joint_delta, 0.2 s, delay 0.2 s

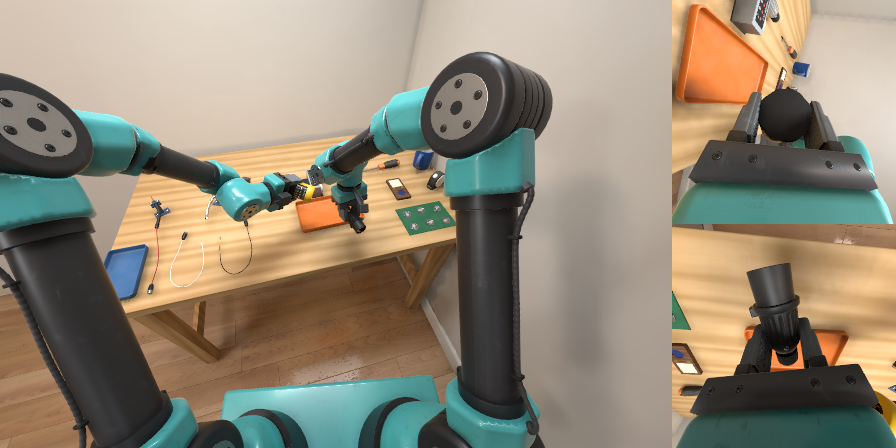R joints -21 42 105 -23 51 14, 583 -83 126, -12 -4 -99, -43 90 2, 35. L joints 0 34 111 118 29 -77, 643 87 188, 69 -60 -41, 22 -36 91, 52. Camera 48 -5 698, 65 -4 -76, -7 -100 0

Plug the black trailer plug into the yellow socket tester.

R524474490607466705465 L495505509530502468490
